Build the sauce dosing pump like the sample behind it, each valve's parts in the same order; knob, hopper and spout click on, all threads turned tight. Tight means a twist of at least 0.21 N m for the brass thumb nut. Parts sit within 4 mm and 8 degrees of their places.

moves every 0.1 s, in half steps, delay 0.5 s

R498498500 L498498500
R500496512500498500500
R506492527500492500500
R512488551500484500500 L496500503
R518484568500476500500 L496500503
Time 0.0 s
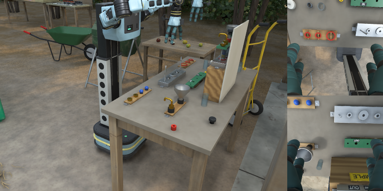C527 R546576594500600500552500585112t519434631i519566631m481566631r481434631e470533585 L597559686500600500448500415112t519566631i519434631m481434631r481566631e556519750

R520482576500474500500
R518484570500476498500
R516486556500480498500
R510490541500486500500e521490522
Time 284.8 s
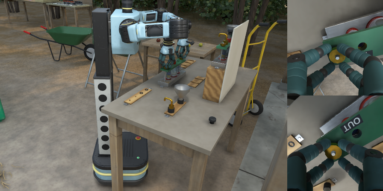C527 R539620605501600500593500538013t519485631i519514631m481515631r481487630e541548530 L572620656500600500424500435011t520513630i519486631m481488630r481515631e533558721

R525510344498468500500e374534404 L466498650502450502500
R516512341498466500500 L469498639502454502500
R504512342498466500500 L475500617502462502500
R492512342498464500500 L479500596502472502500
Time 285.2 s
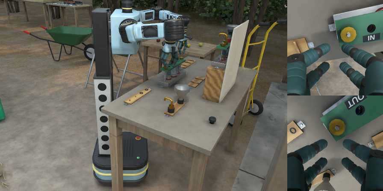C527 R543615592501600500590499543023t519480631i519520631m481519631r481478631e532548518 L570614668500600499431500427017t519517631i519484631m481483631r481516631e524557730

R477512341496466501500 L484500571502482502500
R468512343496466501500 L488500551502488500500
R464516354496472501500 L492498532
R463520369496476501500 L495498517500496500500
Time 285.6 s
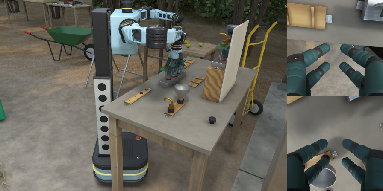C527 R548617566500600501581499559022t519481631i519519631m481519631r481480631e510554499 L564614694500600499455500411016t518516631i519484631m481484631r481516631e504558743

R468526392496482501500e420524510 L498500509
R474530415496486501500e441522510
R485532446
R492532471498496500500
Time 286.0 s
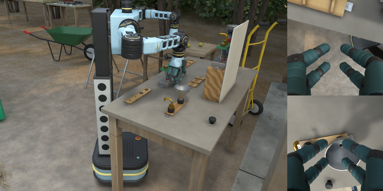C527 R545619539500600501567499574022t519481631i519519631m481519631r481480631e484562492 L561614709500600500468500405016t518516631i519484631m481484631r481516631e494560746

R496526489
R497516496
hold
R498502500
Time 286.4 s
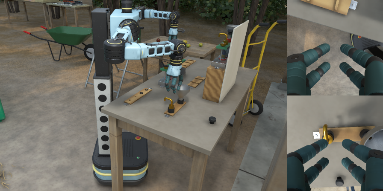C527 R540623519500600501557499582022t519481631i519519631m481519631r481480631e467567494 L561614711500600500470500405016t518516631i519484631m481484631r481516631e493560746

R498500500
hold
hold
hold
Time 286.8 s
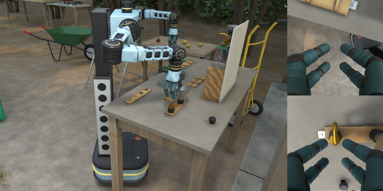C527 R539628515500600500555500583022t519481631i519519631m481519631r481480631e466568494 L561614711500600500470500405016t518516631i519484631m481484631r481516631e493560746

hold
R498498502
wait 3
R498520500
R500542500
R500564500500502500500
R500570498t500505500i500495500m500495500r500506500
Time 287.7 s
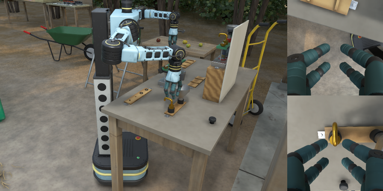C527 R539628515500600500555500583022t519481631i519519631m481519631r481480631e466568494 L561614711500600500470500405016t518516631i519484631m481484631r481516631e493560746

R500562498
R498546500500502498500t500505500m500495500r500506499
R498528500t500505500i500495500m500495500r500506499
R498516500t500505500i500495500m500495500r500506500 L496498501
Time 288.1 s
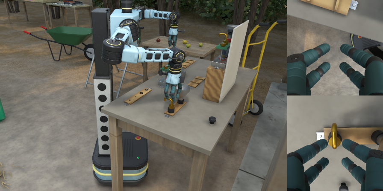C527 R539633515500600500555500583022t519481631i519519631m481519631r481480631e466567494 L561614711500600500470500405016t518516631i519484631m481484631r481516631e493560746

Rt500505500m500495500
Rt500505500i500495500m500495500r500505500
Rt500505500i500495500m500495500r500505500
Rt500505500i500495500m500495500r500505500
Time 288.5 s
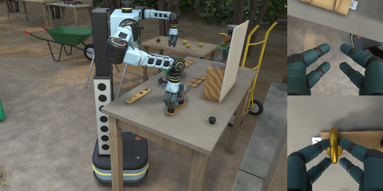C527 R540643515500600500557500582013t519486631i519515631m481515631r481486631e469566493 L561614711500600500470500405016t518516631i519484631m481484631r481516631e493560746

Rt500503500i500497500m500498500r500502500
Rt500505498i500494498m500494498r500507497
Rt500509496i500488495m500488495r500512494
Rt500509496i500487494m500487494r500513494
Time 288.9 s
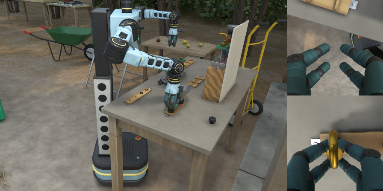C527 R540645515500600500557500582002t519491631i519510631m481509631r481492631e470566493 L561614711500600500470500405016t518516631i519484631m481484631r481516631e493560746

Ri500489495m500490495r500512495
R498496500i500488494m500489494r500513494
R498482500t499507497i500490495m500490495r500511495
R498462502m500492496e486508503
R499432504e482508504
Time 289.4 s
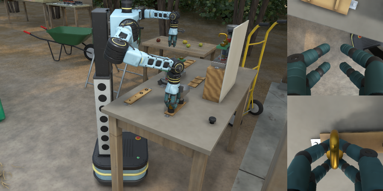C527 R539645515500600500557500582000t519494631i519507631m481506631r481494631e470566493 L561614711500600500470500405016t518516631i519484631m481484631r481516631e493560746

R499408513e484508503
R501394543t499506497m500492496r500509495e504502499
R504394577i500490495m500491496r500510495
R507412613500498502500t499507496i500488494m500490495r500511494
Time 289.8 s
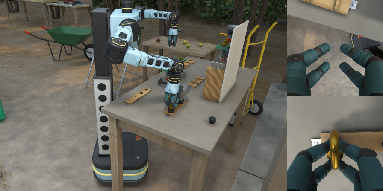C527 R539643515500600500557500582000t519496631i519505630m481503630r481497630e469566493 L561614711500600500470500405016t518516631i519484631m481484631r481516631e493560746

R508436637
R507458654
R506470660500498500500
R505478662502498500500
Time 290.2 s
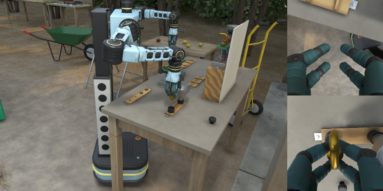C527 R540627519501600500557500582000t519497630i519505630m481503630r481497630e467567494 L561614711500600500470500405016t518516631i519484631m481484631r481516631e493560746

R507480664e665438550
R505482664e666438574
R507480664e658436594
R505480664e647448617
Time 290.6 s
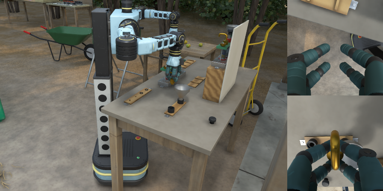C527 R542616542500600499556501583000t519497630i519504630m481503630r481497630e481563492 L561614711500600500470500405016t518516631i519484631m481484631r481516631e493560746

R505482662504498499500e629458631
R503486655e606466635
R503492644
R503500622
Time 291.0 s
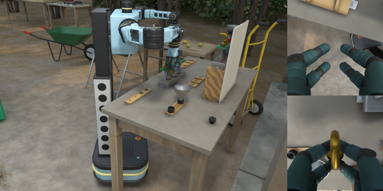C527 R543613571500600499556501583000t519497630i519504630m481503630r481497630e510553499 L561614711500600500470500405016t518516631i519484631m481484631r481516631e493560746

R502510598504498501500
R501522563
R501528533
R499524513502500500500
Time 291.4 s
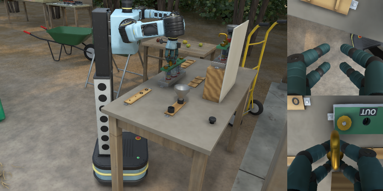C527 R545610598500600498555501583000t519497630i519504630m481503630r481497630e534544521 L561614711500600500470500405016t518516631i519484631m481484631r481516631e493559746

R498516502
hold
hold
hold
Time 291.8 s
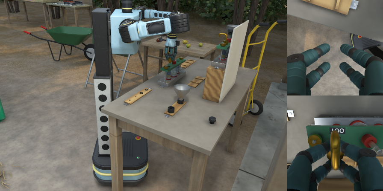C527 R546612614500600499554501584000t519497630i519504630m481503630r481497630e543543538 L561614712500600500470500405016t518516631i519484631m481484631r481516631e493560746

hold
hold
hold
R497500496
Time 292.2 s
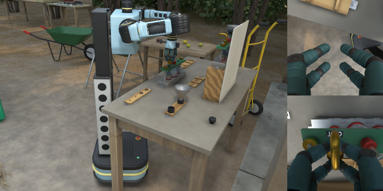C527 R546615615500600500554500584000t519497630i519504630m481503630r481497630e544545540 L561614711500600500470500405016t518516631i519484631m481484631r481516631e493560746

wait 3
R496508499
R496516499500502500500
R496520499
R498516498
R498512498
hold
R497502496
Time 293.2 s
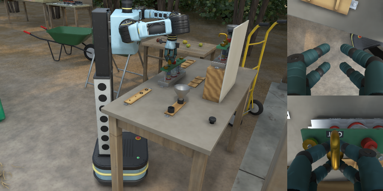C527 R546616615500600500554500584000t519497630i519504630m481503630r481497630e544545540 L561614711500600500470500405016t518516631i519484631m481484631r481516631e493560746

R497500496
hold
hold
hold
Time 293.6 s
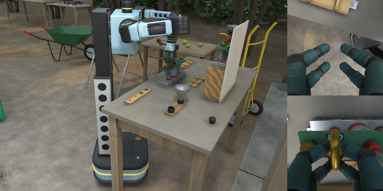C527 R546619615500600500555500583000t519497630i519504630m481503630r481497630e544547541 L561614711500600500470500405016t518516631i519484631m481484631r481516631e493560746

hold
hold
R498502498
R498506498t499506497i500489494
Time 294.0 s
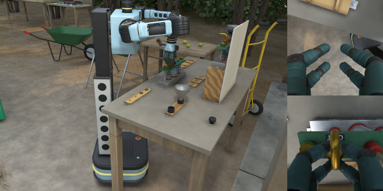C527 R546619615500600500555500583000t519497630i519504630m481503630r481497630e544547541 L561614711500600500470500405016t518516631i519484631m481484631r481516631e492560746

R498506498t499502499i500494497m500495497r500505497
R498504498t499493501i500504500m500505500r500495500
Rt499488501i500511501m500512501r500488501
Rt499488501i500512501m500513502r500487501
R500498498t500490501i500512501m500513502r500488501
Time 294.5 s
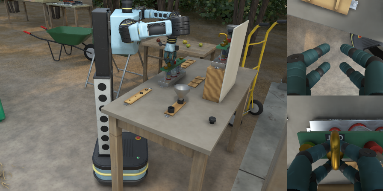C527 R546620615500600500555500583000t519497630i519504630m481503630r481497630e545547541 L561614711500600500470500405016t518516631i519484631m481484631r481516631e492560746

R500494498t500496500i500505500m500506500r500494500
R498488498t500499500i500501500m500501500r500498500
R497484496t500501500r500501500
R497482496e496484501
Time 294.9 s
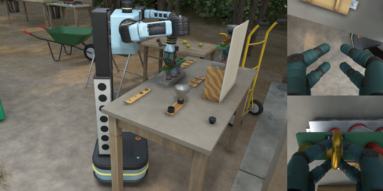C527 R546621615500600500555500583005t519489631i519510631m481509630r481491631e545548541 L561614711500600500470500405016t518516631i519484631m481484631r481516631e493560746

R499482496t500501500e496484501
R505484493e497492495
R512488489t500501500i500499500e496496493
R520494486t500504498i500494498m500495498r500505498e497504486
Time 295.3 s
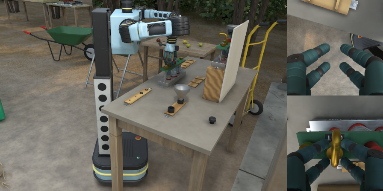C527 R546619615500600500555500583018t518483631i519517631m481517631r481483631e545548541 L561614711500600500470500405016t518516631i519484631m481484631r481516631e493560746

R521498483t500503500i500497500m500497500r500503500e496500489
R514502487t500503499i500496499m500496499r500504499e498504490
R505504493t500505498i500493497m500492497r500508497
R500508498t500501500i500498500m500499500r500501500
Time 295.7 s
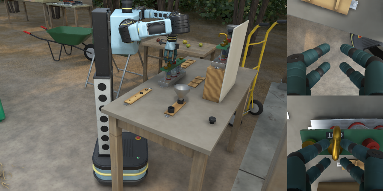C527 R546616615500600500555500583016t518484631i519516631m481516631r481484631e544545540 L561614711500600500470500405016t518516631i519484631m481484631r481516631e493560746

R498512498t500503499i500495498m500495498r500505498
R498516498t500506498i500491496m500493497r500507497
R498518498i500490496m500492497r500508497
R498522498
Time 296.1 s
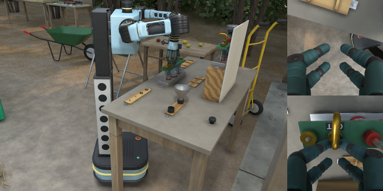C527 R550616613500600500555500583009t518487630i519512630m481512630r481488630e543545538 L561614711500600500470500405016t518516631i519484631m481484631r481516631e493560746

R498526498
R500526498
hold
hold
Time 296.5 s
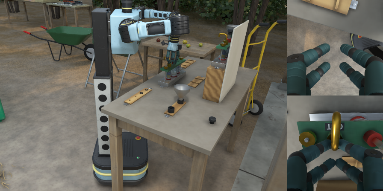C527 R550617613500600500555500583006t518489629i519510629m481507628r481493628e543546538 L561614711500600500470500405016t518516631i519484631m481484631r481516631e492559746

R498516498
R498508498t500504499i500493498m500496498r500504498
R498502498t500501500i500498500m500499500r500501500
R498500498t500499500i500501500m500501500r500499500
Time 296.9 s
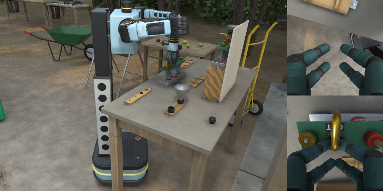C527 R550618613499600501555500583005t518489629i519510629m481506628r481494628e544547538 L561614711500600500470500405016t518516631i519484631m481484631r481516631e493559746

R497498496t500497500i500504500m500503500r500497500
R497496496t500497500m500503500r500497500
R497482496
R498462498i500502501m500506501r500494501
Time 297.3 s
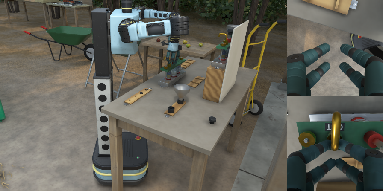C527 R550618613499600500555500583005t518488629i519510629m481506628r481494628e544547538 L561614711500600500470500405016t518516631i519484631m481484631r481516631e493559746

R498436498t500498502i500503502m500507502r500493502
R500422490500502500500t500492502i500509502m500512502r500488502
R512446451500512500500m500510502r500490502e474478454
R528486406500524500500t500494501i500507501m500508501r500492501e461500418
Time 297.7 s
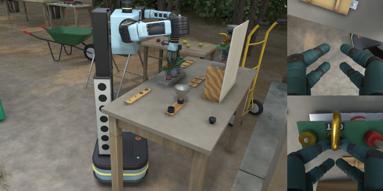C527 R550617613500600500555500583011t518486629i519513629m481509628r481491629e543547538 L561614711500600500470500405016t518516631i519484631m481484631r481516631e493560746

R538518370500534500500t500497500e446518395
R543530354500542500500e435528391
R545534350500550500500e426530397
R545534352498556500500i500501500m500501500r500499500e424532409
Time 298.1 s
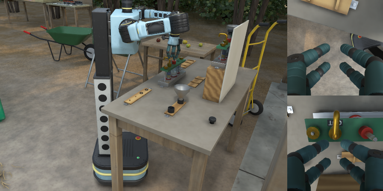C527 R550607612500600500556500583021t518481631i519518630m481518630r481482630e542543537 L561614711500600500470500405016t518516631i519484631m481484631r481516631e492559746

R543534352498560500500e425530426
R543534352498564500500
R545536352498566498500
R545536352498568498500
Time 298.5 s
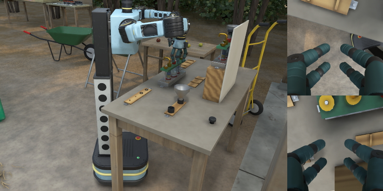C527 R557609590500600501572499570030t518476631i519523631m481523631r481477631e533544520 L561614711500600500470500405016t518516631i519484631m481484631r481516631e493560746

R545536350498568500500
R545534350498568500500
R545534352498566500500
R545534352498564498500e484506493
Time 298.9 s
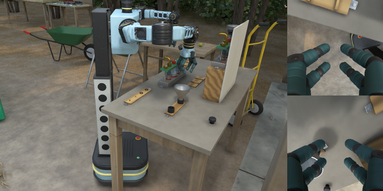C527 R565615565500600501592500539031t518476631i519524631m481524631r481476631e519550505 L561614711500600500470500405016t518516631i519484631m481484631r481516631e492560746

R545534352496560499500e498504498
R545532354496556499500
R543532360498550498500
R539530373498542498500
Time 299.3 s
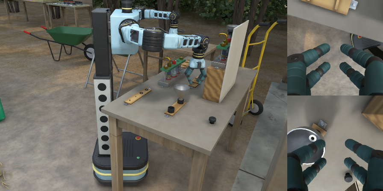C527 R573621539500600502600500499031t518476631i519524631m481524631r481476631e509555499 L561614711500600500470500405016t518516631i519484631m481484631r481516631e492560746

R533524393498532498500
R527520415498522498500
R518518441498514498500
R511516463
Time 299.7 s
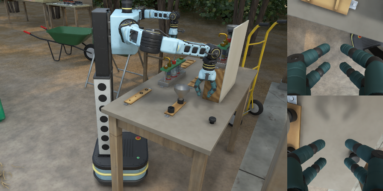C527 R581627513499600501593501464031t518476631i519524631m481524631r481476631e507557498 L561614711500600500470500405016t518516631i519484631m481484631r481516631e492560746

R505514483
R501510494
hold
hold
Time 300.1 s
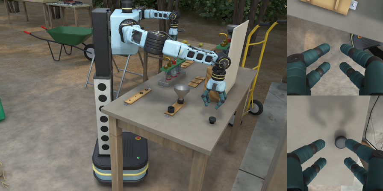C527 R587631495499600501585501447031t518476631i519524631m481524631r481476631e512559500 L561614711500600500470500405016t518516631i519484631m481484631r481516631e492560746

R498500500
hold
hold
hold
